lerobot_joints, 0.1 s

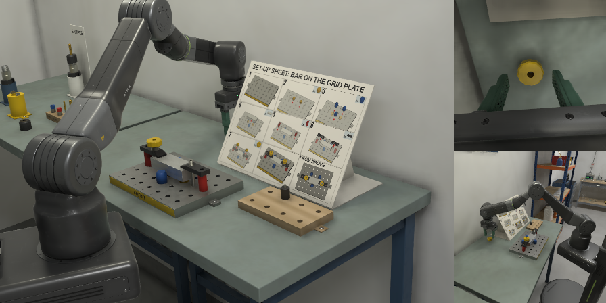R joints -49 65 43 0 71 113, 570 482 912, 0 0 -100, -90 -43 0, 60. Torso joints 494. Camera 66 -1233 1547, 25 90 -37, 95 -29 -7
{"j1.pos": -48.8, "j2.pos": 65.4, "j3.pos": 43.0, "j4.pos": -0.1, "j5.pos": 71.4, "j6.pos": 113.4, "grip.pos": 55, "t1.pos": 494.1}

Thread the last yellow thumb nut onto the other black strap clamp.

{"j1.pos": -48.7, "j2.pos": 65.6, "j3.pos": 43.1, "j4.pos": -0.1, "j5.pos": 71.2, "j6.pos": 113.3, "grip.pos": 55, "t1.pos": 494.1}
